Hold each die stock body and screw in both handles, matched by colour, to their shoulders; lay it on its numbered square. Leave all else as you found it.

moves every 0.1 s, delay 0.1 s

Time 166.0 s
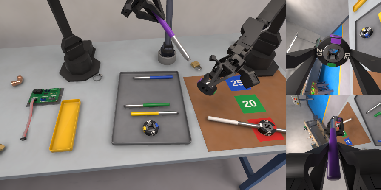C548 R516560383579554472458582540015 L548604355430525433485587548060

L529436495498491534500
L523447499497494525500
L517458501496497517500
L512465503496498511500
hold
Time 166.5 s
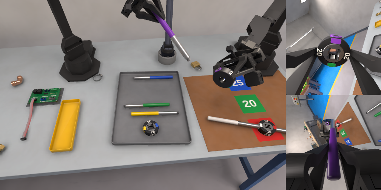C548 R516560383579554472458582540015 L555592352433504426452574547060

hold
R501481505497499496500 L505472503
R509486504498497497500 L504474503
R519486502499496498500
R528488499499494499500 L503475503
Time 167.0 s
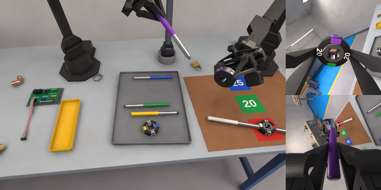C548 R517559384580553472458582539015 L556592352434503425451574546060

R535488496500494499500 L503476503496500504500
R538488495500495498500
R536490494
R531492495499498498500
R522491495498499498500
